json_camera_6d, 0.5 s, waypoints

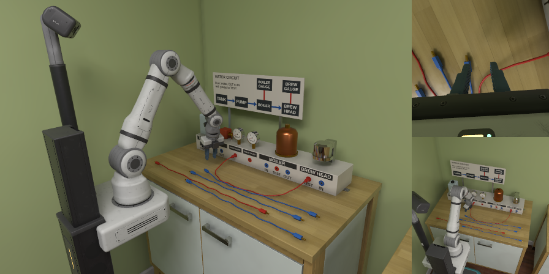R 25 101 1490, -6 84 53, 90 -19 40, 32. Base. Camera 652, -5 -95 -32
{"arm": {"position": [0.025, 0.101, 1.490], "rotation": [-0.440, -0.502, 0.744, 0.896, -0.189, 0.402], "gripper": 0.032}, "base": [0.000, 0.000, 0.000]}

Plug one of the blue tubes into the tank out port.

{"arm": {"position": [0.000, 0.115, 1.478], "rotation": [-0.675, -0.439, 0.593, 0.726, -0.254, 0.639], "gripper": 0.032}, "base": [0.000, 0.000, 0.000]}
